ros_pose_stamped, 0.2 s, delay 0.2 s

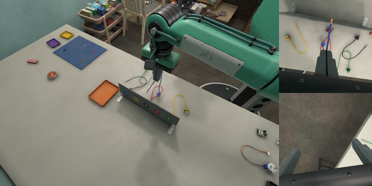R 548 -97 225, 0 0 -100, 0 100 0, 110. L 678 276 187, 1 -1 -100, 83 -55 1, 1. Camera 728 624 589, 3 -56 -82, -100 -3 -1
right_pose: {position: {x: 0.5475, y: -0.0967, z: 0.2254}, orientation: {x: 0.000, y: -1.000, z: 0.001, w: 0.001}}
right_gripper: {position: 0.1100}
left_pose: {position: {x: 0.6782, y: 0.2761, z: 0.1873}, orientation: {x: 0.881, y: 0.473, z: 0.001, w: 0.004}}
left_gripper: {position: 0.0010}

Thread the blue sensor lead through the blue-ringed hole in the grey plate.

right_pose: {position: {x: 0.5476, y: -0.0969, z: 0.2253}, orientation: {x: 0.000, y: -1.000, z: 0.000, w: 0.001}}
left_pose: {position: {x: 0.6766, y: 0.2620, z: 0.1872}, orientation: {x: 0.881, y: 0.473, z: 0.001, w: 0.004}}
left_gripper: {position: 0.0000}
